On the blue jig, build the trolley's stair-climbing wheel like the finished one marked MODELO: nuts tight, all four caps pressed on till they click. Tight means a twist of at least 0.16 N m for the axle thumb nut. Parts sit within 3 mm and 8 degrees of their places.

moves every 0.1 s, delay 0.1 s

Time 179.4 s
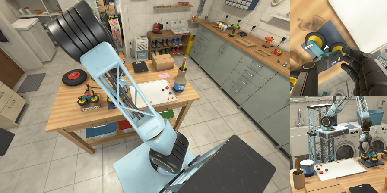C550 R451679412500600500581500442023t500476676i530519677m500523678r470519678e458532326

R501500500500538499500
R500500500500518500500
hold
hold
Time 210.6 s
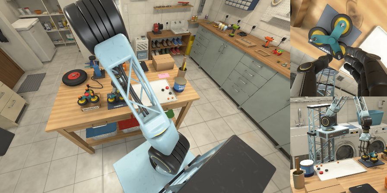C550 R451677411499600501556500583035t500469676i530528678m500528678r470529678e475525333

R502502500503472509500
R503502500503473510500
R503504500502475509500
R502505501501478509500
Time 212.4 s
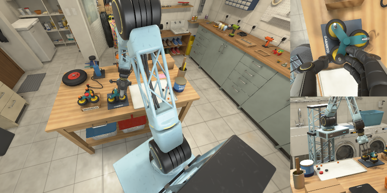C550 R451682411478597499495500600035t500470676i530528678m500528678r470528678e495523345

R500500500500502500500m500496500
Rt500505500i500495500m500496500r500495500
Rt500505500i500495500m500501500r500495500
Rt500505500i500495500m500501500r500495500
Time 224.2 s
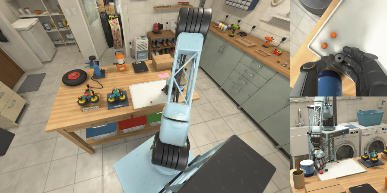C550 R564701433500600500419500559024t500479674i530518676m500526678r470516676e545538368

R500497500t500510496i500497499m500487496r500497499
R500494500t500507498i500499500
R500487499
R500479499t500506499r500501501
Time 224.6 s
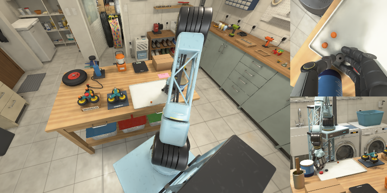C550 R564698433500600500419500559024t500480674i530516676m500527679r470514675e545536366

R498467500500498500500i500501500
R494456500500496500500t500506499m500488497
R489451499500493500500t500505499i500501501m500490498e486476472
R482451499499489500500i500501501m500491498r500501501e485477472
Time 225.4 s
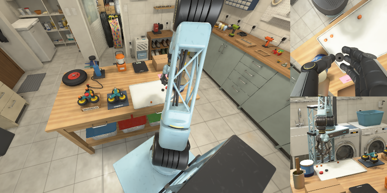C550 R547664433500600501404500527025t500478676i530518677m500526679r470516677e536519345

R450487499499469500500i500502500
R448493499500468500500
R446497498500467500500t500504499i500501500m500492498
R446499498499468501500t500506499i500499500r500499500
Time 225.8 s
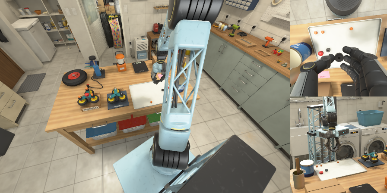C550 R525660432501600500402501478025t500476676i530520677m500525678r470518677e531517342

R447500498499468501500t500507498i500498500m500491498r500498500
R447501498500467500500
R447501497500467500500m500492498
R447500497500468501500t500505499
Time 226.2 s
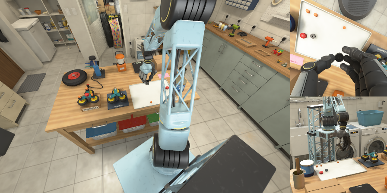C550 R502660431501600500425500434024t500477676i530518677m500525679r470516677e527518345

R447500498500468501500t500504499m500493498r500501500
R447500498500468501500t500503499i500501500
R447501498500468501500t500502499m500494498
R447501498500468501500r500501500
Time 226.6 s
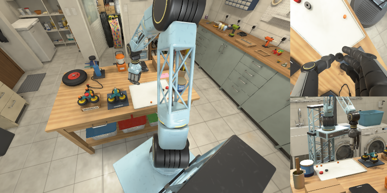C550 R478660430500600500465500406025t500477676i530519677m500525679r470517677e523521349

R448500498500468501500i500501500
R448500498500468500500t500504499m500493498
R450500498501469500500t500505499i500499500
R451501498501470501500t500506498r500499500
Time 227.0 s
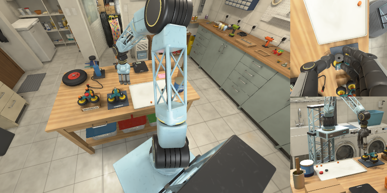C550 R456660429501600500513500401025t500476676i530519677m500524679r470517677e517526356

R454501498500471501500
R457501498500474501500
R465501499500479501500t500504499
R475501498500485500500i500501500
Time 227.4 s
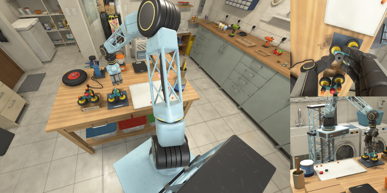C550 R437661429500600500550500413024t500477676i530518677m500525679r470516677e512532363

R487501499500492500500r500501500
Rm500494498
hold
R501499500501500501500t500504499m500493498
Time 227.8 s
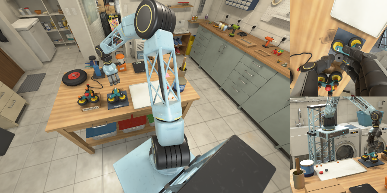C550 R434661428500600500556499417025t500476676i530519677m500525679r470517677e510534364

hold
R500499500500500500500
hold
hold
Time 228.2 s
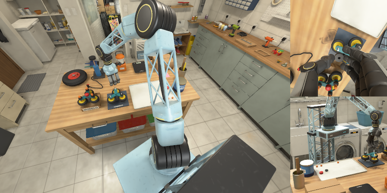C550 R434661428500600500556500417025t500476676i530519677m500525679r470517677e510534364

hold
R500509501
R499518501
R498522502
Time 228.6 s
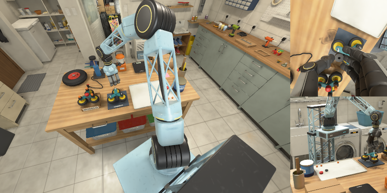C550 R434665429500600500556500417025t500476676i530519677m500525679r470517677e510535366

R499521501
R500518501
R500513501
R500511500
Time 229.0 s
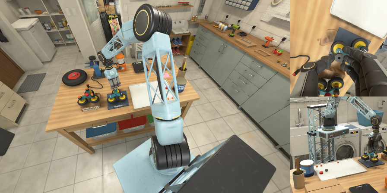C550 R433673429500600500556500417025t500476676i530519677m500525679r470517677e508539369

R500510499
R500509500
R500509500
R500510500
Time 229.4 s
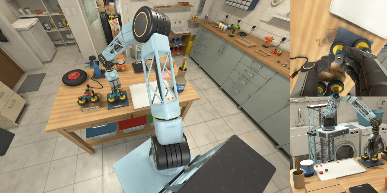C550 R433677429500600500556500417025t500476676i530519677m500525679r470517677e507541371

R500509500
R500505500
hold
R500501500
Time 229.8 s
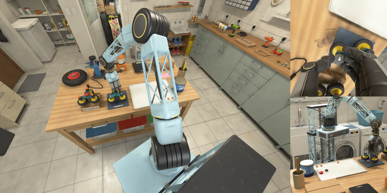C550 R433679429500600500556500417025t500477676i530519677m500525678r470517677e507542372

hold
R500500500500503500500
R500501500500520500500
R501501500500539500500
R501500500500548500500
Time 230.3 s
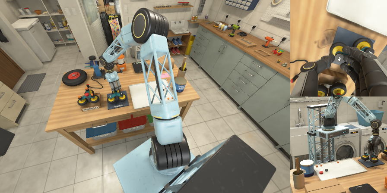C550 R433680429500600500538500407024t500477676i530519677m500524678r470517677e503540369

R501500500500549500500
R501500500500549500500
R501500499500548500500
R501500499500548500500
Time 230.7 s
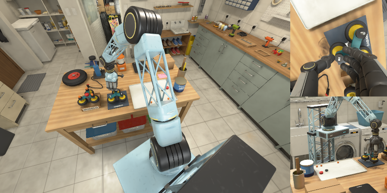C550 R434680429500600500457500410024t500477676i530519677m500524678r470517677e496537364

R500500499500549499500
R500500499500549499500
R500500499500548500500e479497486
R501500499500548500500
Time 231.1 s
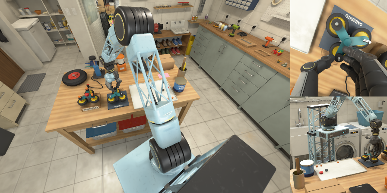C550 R434679429500600500411500454024t500476676i530519677m500524678r470517677e488536358

R501500499500549500500
R500500499500549500500
R500500499500548500500
R500500499500548500500t500503499m500495498
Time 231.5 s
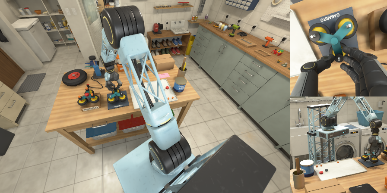C550 R434679429500600500406500534024t500477676i530519677m500524678r470517677e480535353

R500500499500549500500
R500500499500549499500
R500500499500549499500m500493498
R499500499500548500500t500503499
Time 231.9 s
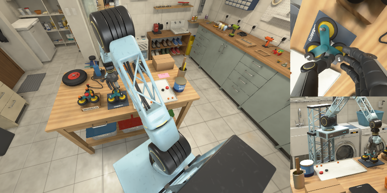C550 R434679428500600500446500584024t500477676i530519677m500524678r470517677e472536348

R500500499500548500500t500504499
R500500499500549500500
R499500499500549500500m500493499
R500500500500549500500t500503499e477507487
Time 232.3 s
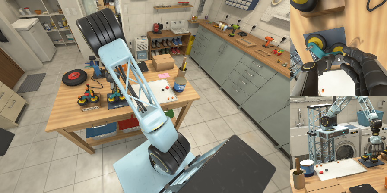C550 R434679428500600500516500599024t500478676i530519677m500525678r470517677e464537343

R500500500500548500500
R499501500500548499500t500502499m500494498
R500501500500548499500
R499500500500547500500
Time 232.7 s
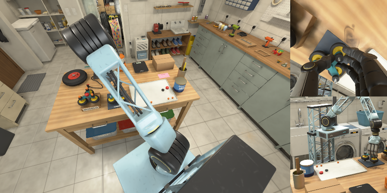C550 R433680429500600500578500562024t500477676i530519677m500524678r470517677e454541338

R499500500500547500500t500503499m500494498
R500500500500547500500t500504499m500493498
R500500500500547500500
R500501500500546500500
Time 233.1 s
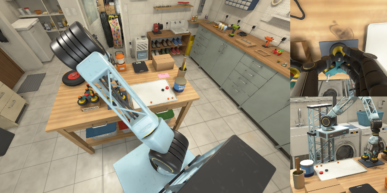C550 R433679429500600500600500496024t500477676i530519677m500524678r470517677e447545334

R500500501500546500500
R500500500500547500500m500494498e479516490
R500500500500547500500
R500501501500542500500
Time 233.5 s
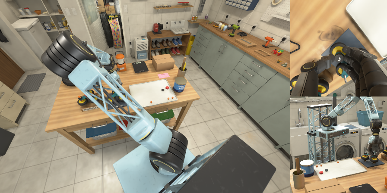C550 R433680429500600500573500432024t500477676i530519677m500524678r470517677e438551329

R500500500500525500500
R500500500t500503499m500494499
hold
Rm500493498
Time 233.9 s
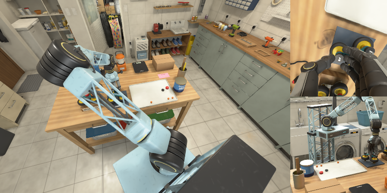C550 R433680429500600500548500412024t500477676i530519677m500524678r470517677e436553328

R500500500500500500500t500502499m500495499
R500500500500502500500t500501500m500499500
Rt500499500m500501500
R500499500500500500500i500501500r500501500
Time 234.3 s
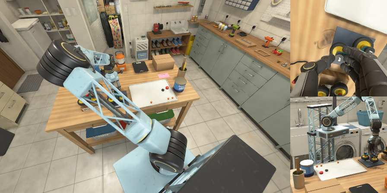C550 R434679429500600500547500412025t500477676i530519677m500525679r470517677e436553328

R500498500500496500500t500499500i500502500m500501500r500502500
R500495500500486500500t500499500m500501500
R500492500500475500500t500496500i500504500m500503500r500504500
R500492500500464500500t500493499i500507500m500506499r500508500
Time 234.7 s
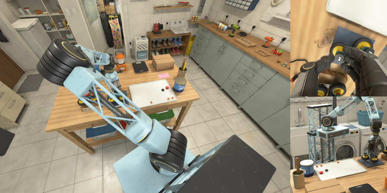C550 R433678429500600500560500420028t500476676i530521677m500527679r470519677e439550329

R500496500500456500500t500494500m500504500r500508501
R500498499500454500500m500501500r500506501
R500499499500454500500i500502501m500499500e517489508
R500499499500453500500m500498500r500502500
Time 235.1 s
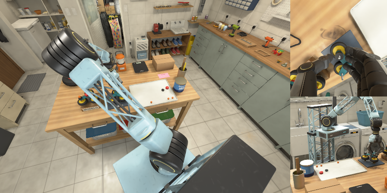C550 R433676429500600500596500472037t500470676i530527678m500531678r470527678e447545332

R500499499500453500500
R501499499500454500500
R500500499500454500500
R500500499500453500500
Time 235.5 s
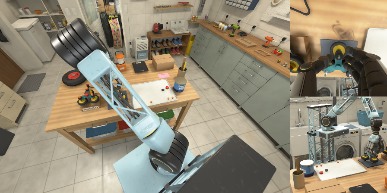C550 R433676429500600501591499541036t500469676i530528678m500529678r470528678e455540336

R501500500499453500500
R501499500499452501500
R501500500500452501500
R501499499500452500500e516494509
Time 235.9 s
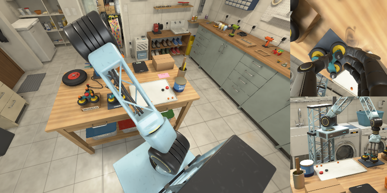C550 R433676428500600500541500591036t500469676i530528678m500529678r470528678e464536341

R501499499500451500500
R501500500500451500500
R502500501500452500500
R501499501500452500500
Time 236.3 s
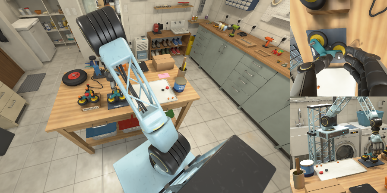C550 R434676428500600500468500595036t500469676i530528678m500529678r470528678e471534346

R500500501500451500500
R501500501499451500500
R501500501499452500500
R501500501500452501500
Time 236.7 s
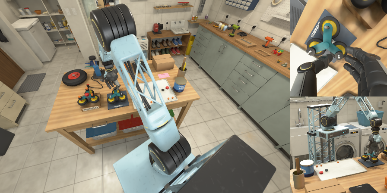C550 R434676429501600500413501549036t500469676i530528678m500529678r470528678e479534351

R500500500500451501500
R500500501500451500500
R500500501500452500500e514502510
R500500501500452500500
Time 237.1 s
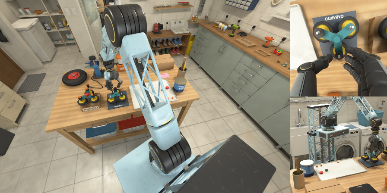C550 R434676429500600500403500477036t500469676i530528678m500529678r470528678e487534356

R500500500500452500500
R500500501500452500500
R500500501500451500500
R499499500500451500500
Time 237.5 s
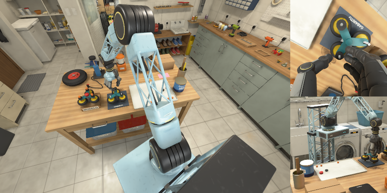C550 R434676429500600500443500418036t500469676i530528678m500529678r470528678e494535361

R499500500500452500500
R500501500500452500500
R500503500499451500500
R499505500499456500500
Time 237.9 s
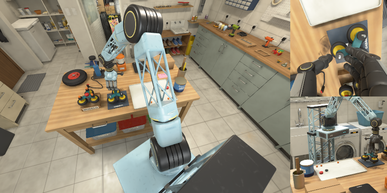C550 R434676429500600500513500401036t500469676i530528678m500529678r470528678e502538367

R499508500500465501500
R499507500500477501500
R500503499500490500500
hold
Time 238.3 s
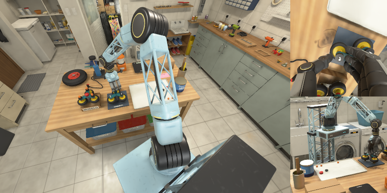C550 R433679429500600500556500417036t500469676i530528678m500529678r470528678e506541371

hold
hold
hold
hold
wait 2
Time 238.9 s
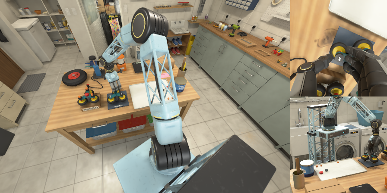C550 R433679429500600500556500417036t500469676i530528678m500529678r470528678e506541371

hold
Rt500504500i500496500m500496500r500497500
Rt500506500i500494500m500494500r500495500
Ri500494500m500494500
Rt500506500i500494500m500499500r500495500
Rr500495501
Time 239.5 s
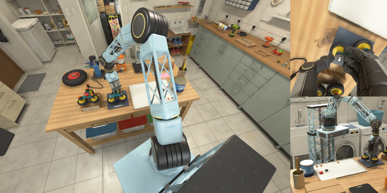C550 R433679429500600500556500417027t500475676i530522678m500525679r470523678e506541371

Rt500502499i500499499m500497499r500500499
Rt500505498i500498499m500494498r500499499
Rt500509496i500496498m500492497r500498498
R500500500500511500500m500492498r500497499
R500499500500530500500t500509497i500497499m500492498
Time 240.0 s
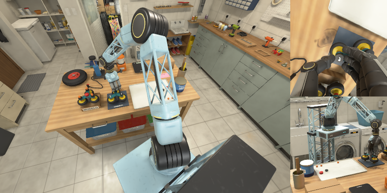C550 R433679429500600500554500416023t500478675i530518677m500525678r470520677e505541370

R501499499500544500500t500510497i500497500m500490498r500497500
R501499499500549500500
R501500499500549500500e479492484
R500500498500548500500t500508498
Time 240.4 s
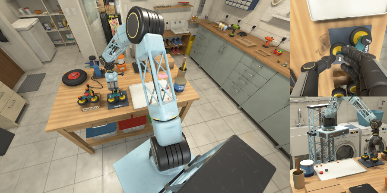C550 R434679429500600500492500400022t500479675i530514677m500525679r470518677e497538365

R500499498500548499500t500507498m500491498
R500500499500549500500t500506498i500501500r500501500
R500500499500549500500t500505498m500492498
R500500499500549500500t500503499i500502501m500493499r500502501
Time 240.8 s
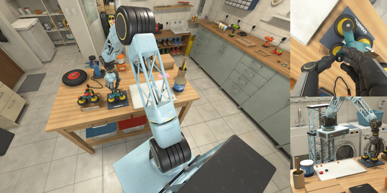C550 R434679429499600500427499431023t500479676i530514677m500525679r470517677e490535359

R500500499500548499500i500502501r500502501
R500500499500548499500m500494498
R500501499500549500500
R500500499500549500500t500503499i500501500r500501500
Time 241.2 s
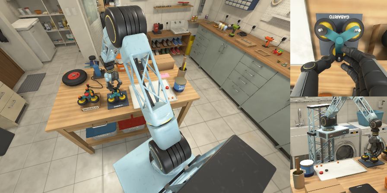C550 R434679428500600500400500498023t500478676i530516678m500524679r470519677e482535354

R500500500500549500500
R500501500500548500500
R500500499500548500500t500504499
R500500499500549499500t500505499m500493499r500499500
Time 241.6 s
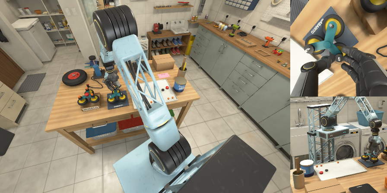C550 R434679428499600500425500566023t500478676i530517678m500525679r470520677e474535349

R499501499500549499500i500499500e477504487
R499500500500549500500m500492498
R499501500500548500500t500503499m500493498
R500501500500548500500t500502499i500501500r500501500
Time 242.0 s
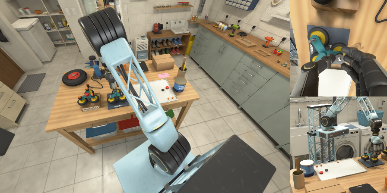C550 R434679428500600500489500599023t500478676i530516678m500525679r470519677e466537344

R500501500500549500500m500494498
R500501499500549500500t500501499r500502500
R499501499500548499500t500502499r500501500e477509487
R499501499500548499500t500503499m500493498
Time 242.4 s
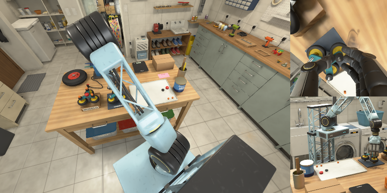C550 R433679428500600500559500581024t500478676i530517678m500525679r470520677e457540339

R499501500500548500500t500505499i500499500m500492498r500498500
R500501500500547500500t500506499
R500501500500546500500
R500501500500547500500t500505498e479513489
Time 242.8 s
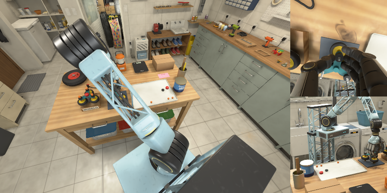C550 R433679429500600500598500522023t500478676i530517678m500524679r470519677e449544334

R501501500499547500500t500504499m500493498
R501501500499546499500t500502499i500501500m500494498r500501500
R501501500500546499500
R501501500500547500500t500502499r500502500
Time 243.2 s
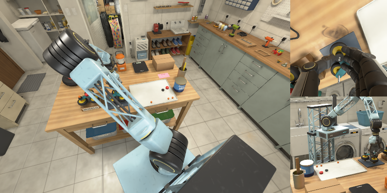C550 R433679429500600500589500454023t500478676i530517678m500524679r470519677e441549330

R501501500500547500500r500501500
R500501500500534500500t500504499e485513492
R500501500500515500500t500506499i500499500m500494499r500499500
Rt500506498m500493498
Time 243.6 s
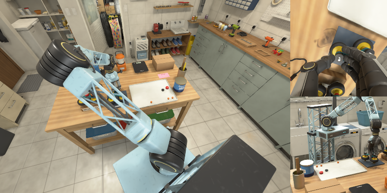C550 R433679429500600500549501413023t500477676i530517678m500524679r470520677e435554327

hold
Rt500505498
R500500499500501499500t500502499m500497499
R500500499500502500500t500500501m500500501
